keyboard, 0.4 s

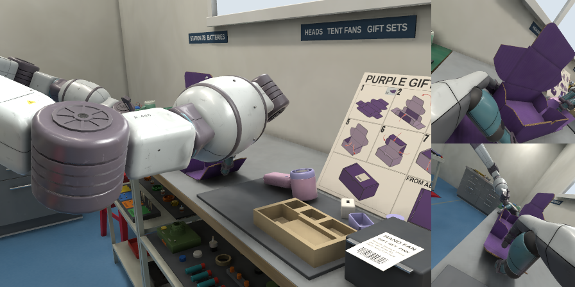R -6 315 975, -13 96 25, -46 -28 85, 19, tips 22 30 153, 23 86 155, 8 54 93. L -149 339 1267, 39 47 -79, -90 4 -43, 119, tips 23 18 150, 31 -130 153, 8 -124 155. Base. Camera 368, -1 26 97, 100 6 0

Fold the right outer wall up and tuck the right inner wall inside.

R> a2 r6 w5 k1 x1 thumb -1 0 0 L> x10
